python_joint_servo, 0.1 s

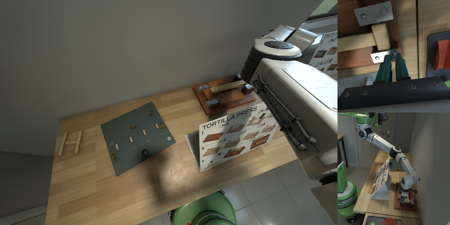R joints 17 73 87 46 -76 -81 116, 778 -440 126, 0 1 -100, 1 -100 -1, 14. Torso joints 578. Base. Head -17 63. Camera 503 176 619, 43 -13 -89, -29 -96 0
arm.servo_j([0.294, 1.280, 1.525, 0.805, -1.323, -1.409, 2.022])
arm.gripper.move(0.014)
torso.move(0.578)
base.move(0.000, 0.000, 0.000)
head.move(-0.299, 1.100)

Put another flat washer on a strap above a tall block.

arm.servo_j([0.297, 1.274, 1.525, 0.798, -1.320, -1.403, 2.025])
arm.gripper.move(0.004)
head.move(-0.298, 1.100)
